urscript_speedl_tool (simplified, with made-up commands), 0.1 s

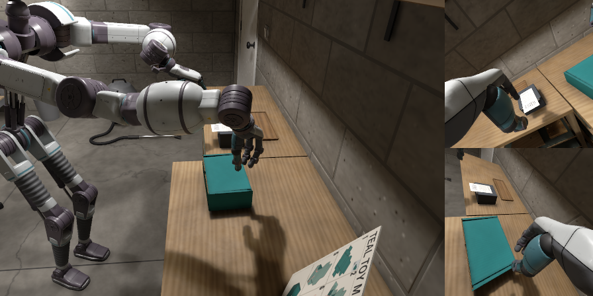R 71 535 807, -11 99 -3, 65 9 76, 23, tips 21 35 153, 29 76 155, 5 79 154. L -109 502 1225, 18 98 2, -98 18 -12, 30, tips 21 -23 153, 22 -94 155, 8 -54 93. Base. Camera 1568, 1 51 86, 100 -1 0

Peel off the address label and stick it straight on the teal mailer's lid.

right: speedl(in_tool([0.000, 0.000, 0.000, 0.00, 0.00, 0.00]), a=5)
right: rq_move(223)
right: set_thumb([0.000, 0.012, 0.000])
right: set_index([0.000, -0.016, 0.000])
right: set_middle([0.000, -0.013, 0.000])
left: speedl(in_tool([-0.112, 0.020, -0.019, 0.00, 0.00, 0.00]), a=5)
left: rq_move(215)
left: set_thumb([0.000, -0.024, 0.000])
left: set_index([0.000, 0.013, 0.000])
left: set_middle([0.000, 0.000, 0.000])
set_base([0.000, 0.000, 0.00])
